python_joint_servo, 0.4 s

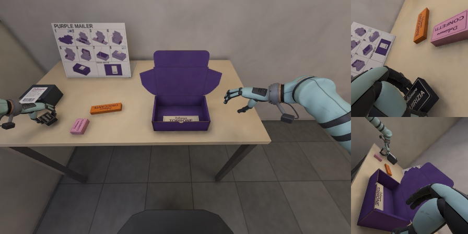R joints 33 64 -13 110 116 -64 -13, 503 -216 967, 19 33 -93, 46 80 38, 48, tips 13 9 104, 18 70 105, 4 70 105. L joints 39 62 -3 45 107 -78 -46, 552 596 836, 9 13 -99, -84 54 -1, 40, tips 13 -8 105, 18 -60 105, 3 -61 105. Torso joints 214. Base. Head 0 42. Camera 160 1 1330, 62 0 -78, 0 -100 0
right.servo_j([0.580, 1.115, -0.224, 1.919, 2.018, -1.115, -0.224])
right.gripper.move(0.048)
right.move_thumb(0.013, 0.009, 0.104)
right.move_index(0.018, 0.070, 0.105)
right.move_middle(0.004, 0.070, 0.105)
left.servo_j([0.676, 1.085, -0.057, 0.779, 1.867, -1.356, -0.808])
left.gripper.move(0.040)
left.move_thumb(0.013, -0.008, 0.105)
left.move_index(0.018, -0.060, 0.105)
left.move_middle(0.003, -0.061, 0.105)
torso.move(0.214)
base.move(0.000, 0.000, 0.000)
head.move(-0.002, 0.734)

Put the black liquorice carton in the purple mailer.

right.servo_j([0.581, 1.114, -0.225, 1.918, 2.018, -1.116, -0.224])
left.servo_j([0.589, 1.096, -0.076, 1.142, 1.896, -1.399, -0.637])
left.gripper.move(0.025)
left.move_thumb(0.013, -0.019, 0.104)
left.move_index(0.018, -0.052, 0.103)
left.move_middle(0.003, -0.056, 0.104)
head.move(-0.005, 0.732)
